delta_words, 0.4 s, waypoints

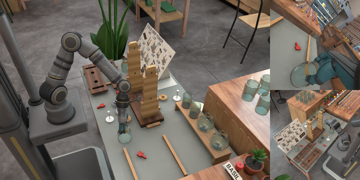R -78 920 731, 0 100 0, -16 0 -99, 38, tips 13 13 104, 18 64 105, 3 64 105. Base. Camera 1011, -2 67 74, 100 3 0

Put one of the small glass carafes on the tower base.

R left 1 up 25 away 8 ccw 4 close 14t502523495i499485497m500492498 B500500500
